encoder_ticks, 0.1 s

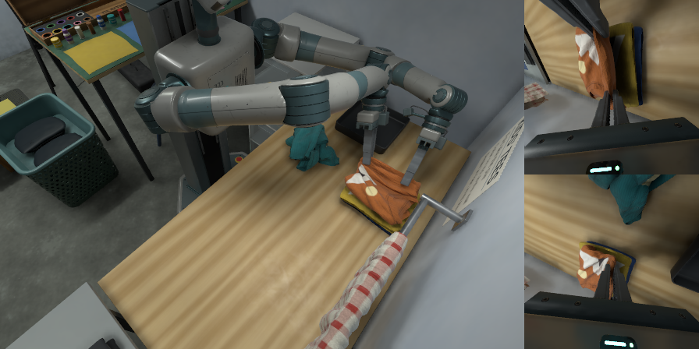R joints 112 -14 -110 81 -85 92 -91, 597 125 876, 35 -36 -86, 6 93 -36, 8. L joints 77 36 -62 81 101 -76 40, 728 122 875, 10 -64 -76, 4 77 -64, 8. Torso joints 539. Base. Camera 683 -536 1608, -36 45 -82, 78 62 0
3327,1887,802,2968,1078,3089,1018,8,2919,2458,1338,2967,3200,1186,2504,8,539,0,0,2048

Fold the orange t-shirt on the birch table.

3358,1927,822,3015,1085,3079,1025,8,2964,2438,1323,2976,3178,1156,2556,6,538,0,0,2048
